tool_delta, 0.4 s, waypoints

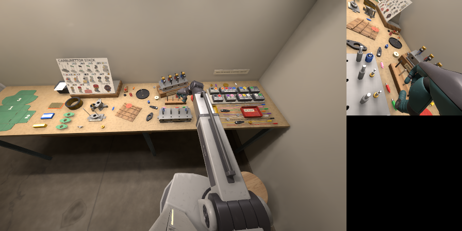R 66 695 645, 0 100 -1, -63 1 78, 6, tips 17 30 104, 18 64 105, 7 37 86, -9 32 78, -18 32 71. Base. Camera 1678, 0 82 58, 100 0 0

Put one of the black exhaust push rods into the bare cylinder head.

R528626517499500550499t500501500i500501500m500500501r500499500l500500500 B500500500
